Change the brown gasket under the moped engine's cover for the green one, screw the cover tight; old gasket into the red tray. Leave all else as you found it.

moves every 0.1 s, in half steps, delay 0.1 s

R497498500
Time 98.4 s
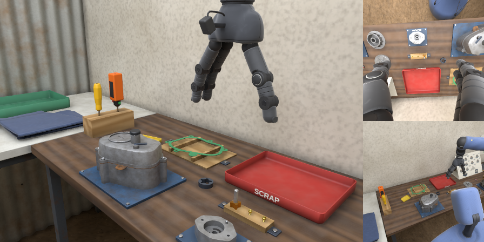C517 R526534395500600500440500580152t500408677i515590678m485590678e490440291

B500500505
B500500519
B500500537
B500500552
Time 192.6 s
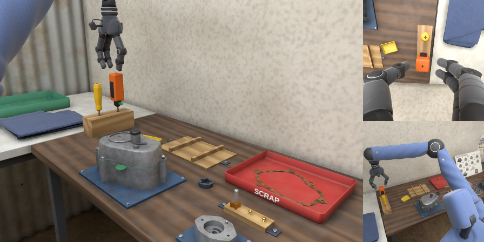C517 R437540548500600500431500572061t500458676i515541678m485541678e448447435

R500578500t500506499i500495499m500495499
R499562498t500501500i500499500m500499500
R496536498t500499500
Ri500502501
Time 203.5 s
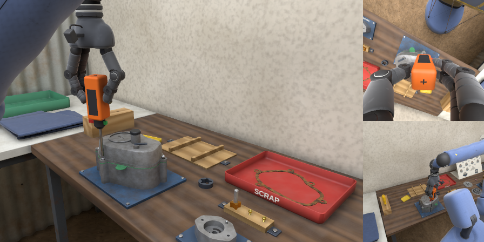C517 R450539433501600502407500537036t500471676i515529677m485529677e504440336

hold
hold
R497496500500500500500
hold
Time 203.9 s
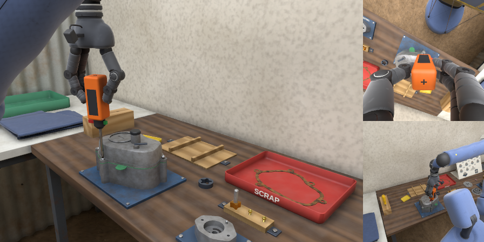C517 R450539433501600501407500537036t500471676i515529677m485530677e503440336

hold
hold
hold
R497496500500498500500
R497492500500492500500
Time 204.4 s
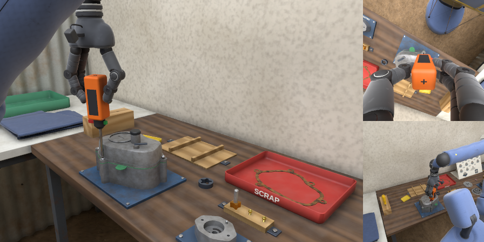C517 R450539433501600501406500535036t500471676i515529678m485530677e503440336

R497468500502494499500
R497438500e482484476
R504414499e471476469
R517410499e471476469
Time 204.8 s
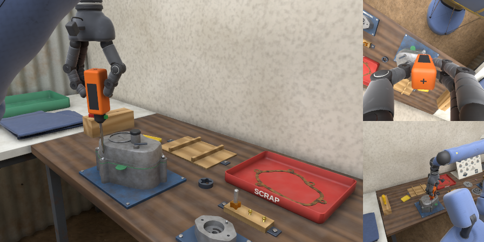C517 R451531433501600502405500531036t500471676i515529678m485529677e500436332

R550432502498502501500e479484470
R581462506497504500500e475482464
R598486505499504498500e483490468
R599492504500504497500e500502477
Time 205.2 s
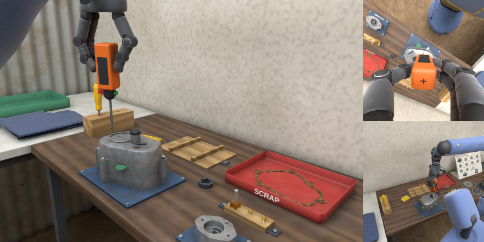C517 R464520433500600501406500533036t500471676i515529678m485529677e495433325

R599498504500504497500e513512487
R598506505500504497500e516516495
R576534504e528524501
R552562502499502496500e536532505
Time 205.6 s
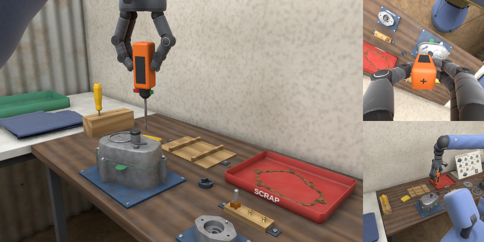C517 R484521434500600502407499536036t500471676i515529678m485529677e499437323

R526570500e538534506
R506558501e531530504
R494532499e518518501
Re509508498
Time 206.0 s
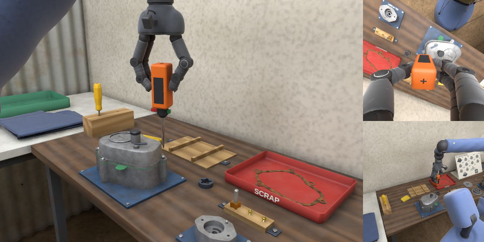C517 R490535434501600501407501536036t500471676i515529678m485529677e504442325

hold
hold
hold
R499502498
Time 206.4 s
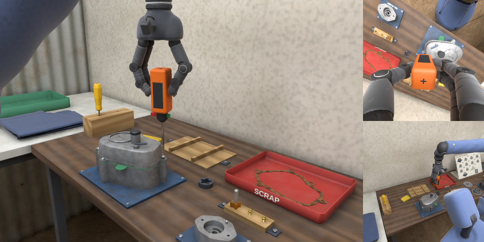C517 R489535434501600501407501536036t500471676i515529678m485529677e505442325

R498506497
R496510498
R496508498
R497508500
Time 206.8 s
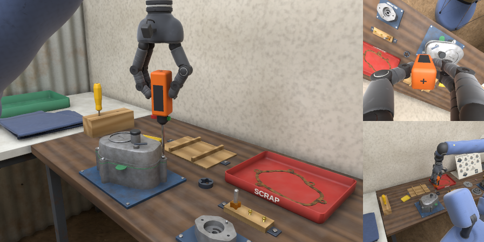C517 R489538434501600501407501536036t500471676i515529678m485529677e506443325

R497508500
R497512500500502500500
hold
R497508500
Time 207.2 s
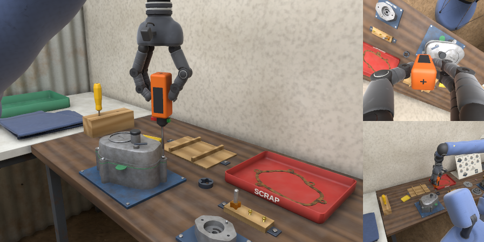C517 R489538434501600501407501537036t500471676i515529677m485529677e507444325

Rm500484496
hold
hold
hold
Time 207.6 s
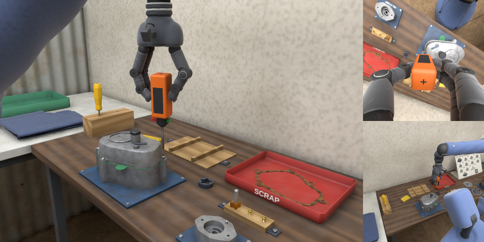C517 R489539434501600501407501537036t500471676i515529677m485529677e507444325

R499508498
hold
hold
hold
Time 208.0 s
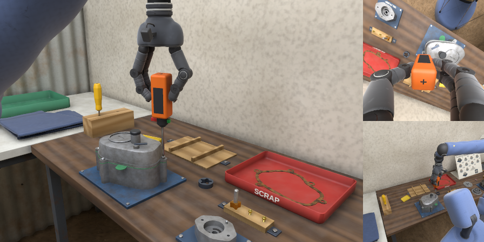C517 R490539434501600501407501537036t500471676i515529677m485529677e507444325

hold
R496508498500502500500
hold
hold
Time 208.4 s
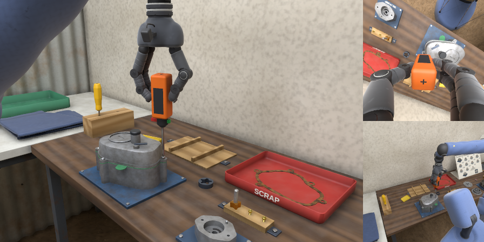C517 R489539434501600502407500538036t500471676i515529677m485529677e507444325

hold
hold
R497508500
hold
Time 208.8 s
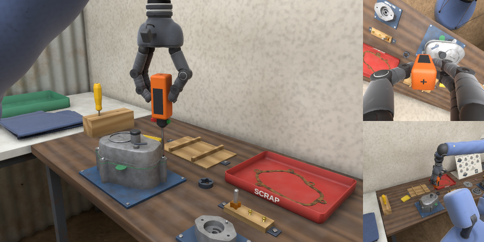C517 R489539434501600502407500538036t500471676i515529677m485529677e507444325

hold
hold
hold
R498508497499502498500
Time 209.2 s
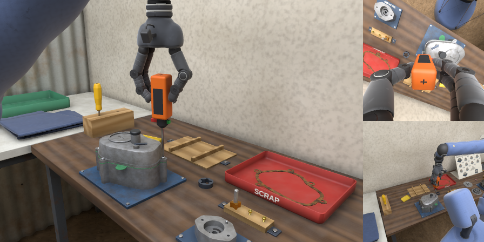C517 R489539434501600502407500538036t500471676i515529677m485529677e507444325

hold
R497508500
hold
R497508500500500500500
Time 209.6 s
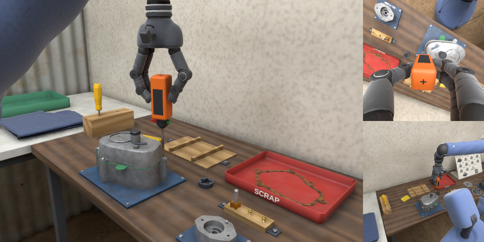C517 R489539434502600501408501538036t500471676i515529677m485529677e507444325

hold
hold
hold
hold
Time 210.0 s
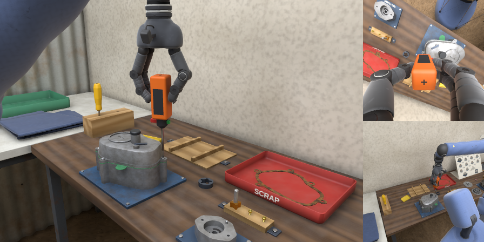C517 R489540434501600502407501537036t500471675i515529677m485530678e507444325

R497496500500500500500
hold
hold
hold
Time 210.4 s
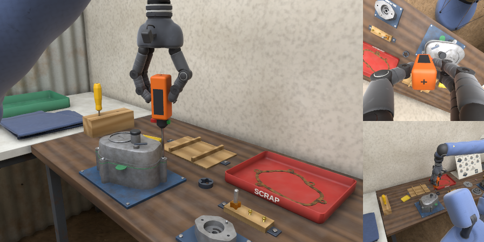C517 R489539434501600501406501535036t500471676i515529678m485530678e507444325

hold
R497496500500496500500
R497490500500490500500
R497466500
R493438501
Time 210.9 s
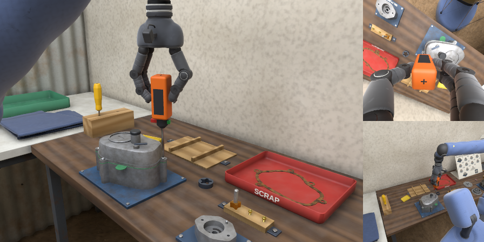C517 R490539434501600501405501531036t500471676i515529678m485529678e506444325

R488414507e465464497
R478410517e456456512
R460430544e459458542
R442464565499504498500e470466569
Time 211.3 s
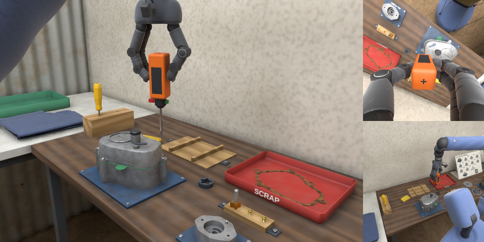C517 R487522437501600502405500531036t500471676i515529678m485529678e498435328

R432488578497504500500e475474582
R427496579498504501500e478482586
R428498576498504501500e481488583
R431506574500504500500e484492581
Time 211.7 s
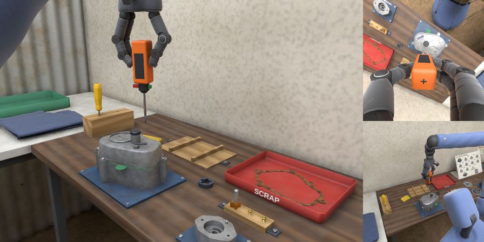C517 R473520453501600500406501534036t500471676i515529678m485529678e492429347

R444534561501504502500e501508570
R461562541e522526554
R481570518e536534533
R494560505e536532517
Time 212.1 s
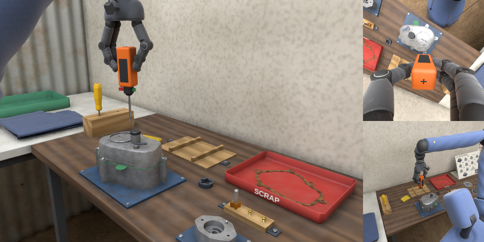C517 R463529465501600499407502536036t500471676i515529678m485529678e493432360

R496532498e524522504
R496508498e513512500
Re506504498
hold
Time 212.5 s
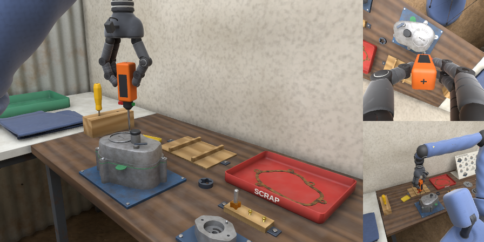C517 R463535465501600500407501536036t500471676i515529678m485529678e496434360

R497498500
R498502501
R498508504
R497510502
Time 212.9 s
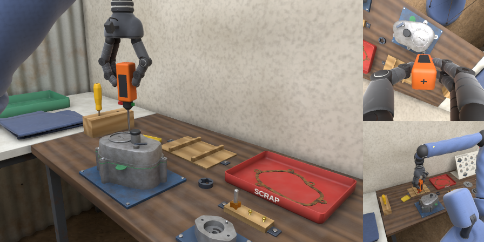C517 R463536465501600500407500536036t500471676i515529678m485529678e496435361

R496510501
R497508500
R497510500
R497512500
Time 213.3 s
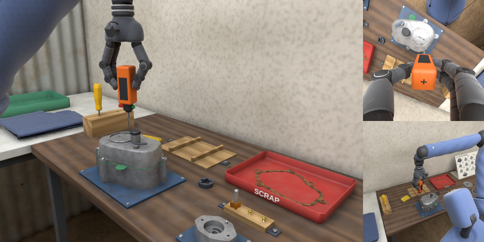C517 R463538466501600500407501536036t500471676i515529678m485529678e497436361

R499510498
R499508498500502500500
hold
hold
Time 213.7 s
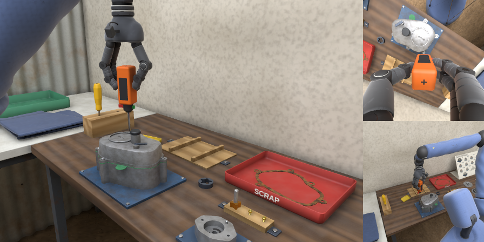C517 R463538466501600500407500537036t500471676i515529678m485529678e497436361

hold
R497508500
hold
hold
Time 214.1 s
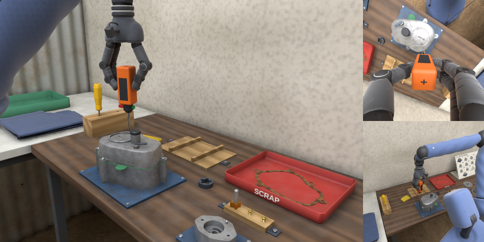C517 R463538466501600500407500537036t500471676i515529678m485529678e497436362

Rm500483495
hold
R498508497499502498500
hold
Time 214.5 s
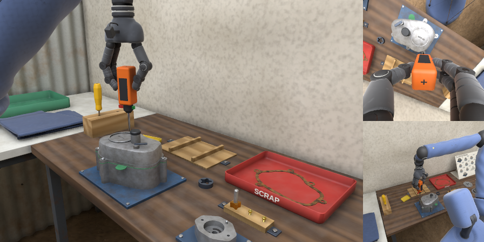C517 R463539466501600500407500537036t500471676i515529678m485529678e497436362

R497508500
hold
hold
hold
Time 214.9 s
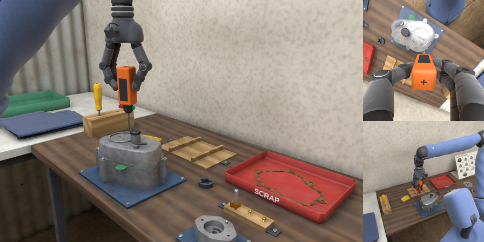C517 R463539466501600500407501537036t500471676i515529677m485529678e497436362

R499508498
hold
R497508500500502500500
hold
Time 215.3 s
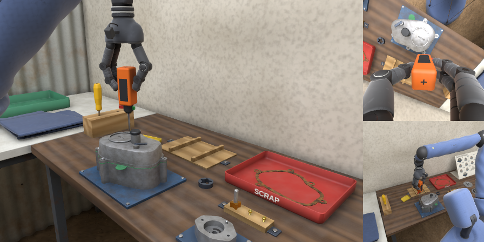C517 R463539466501600500407501538036t500471676i515529677m485529678e497436362

hold
R498508497
hold
R499508498
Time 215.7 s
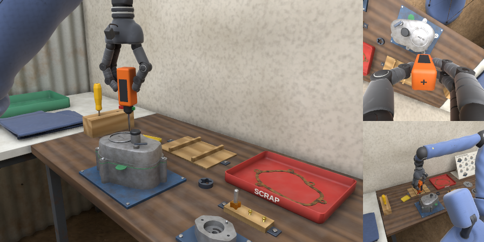C517 R463539466501600500408501538036t500471676i515529677m485529678e498436362

hold
hold
hold
hold
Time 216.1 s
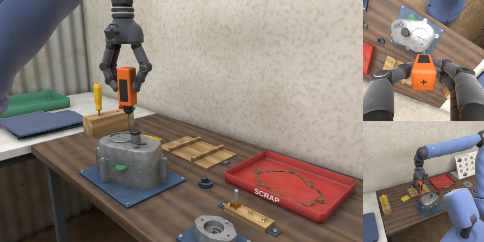C517 R463539466501600500407501537036t500471676i515529677m485530678e498436362

R497496500500500500500
Ri500485496m500482494
hold
hold
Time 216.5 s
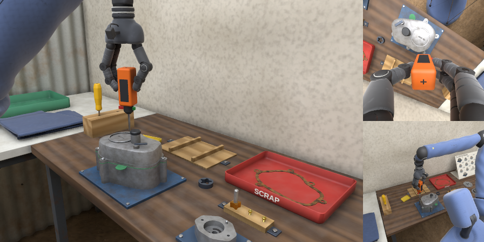C517 R463539466501600500407501535036t500470676i515528677m485530678e497436362

hold
R497496500500498500500
R497490500500492500500
R497466500502494499500
R496436501
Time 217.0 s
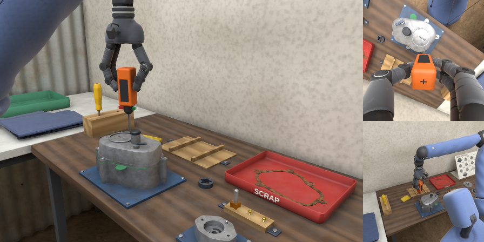C517 R463539466501600500405501531036t500470676i515529678m485529678e497435361

R491412507e461466489
R487410523500502500500e449462506
R479432554500510500500e446468542
R471466583500516500500e434466569
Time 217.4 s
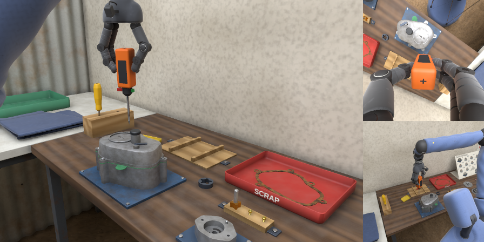C517 R462522469501600501405500532036t500470676i515529678m485529677e487428363

R466492600499518498500e436478588
R466498600502518499500e452494591
R466500600502518499500e463508592
R468500599503518500500e462514595
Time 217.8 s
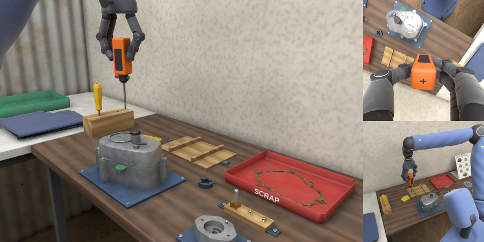C517 R456520490501600500411501545036t500470676i515529678m485529677e475425382

R466502600503518500500e460518595
R465500601503516500500
R463500599502516499500
R465502598503518498500
